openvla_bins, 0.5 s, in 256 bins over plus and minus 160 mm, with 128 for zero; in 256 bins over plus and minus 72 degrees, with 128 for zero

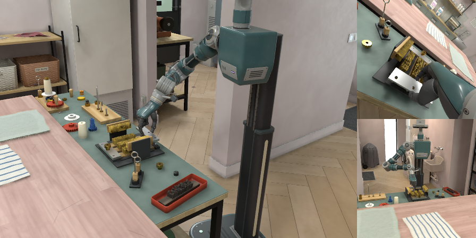R -142 57 1529, -3 92 38, -83 19 -53, 21, tips 15 22 124, 15 69 125, 7 45 63, -10 43 56, -22 41 51. Camera 728, 2 -92 -40

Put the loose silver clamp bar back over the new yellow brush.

128 136 131 128 127 128 14 128 128 128 128 128 128 128 128 128 128 128 128 128 128 128
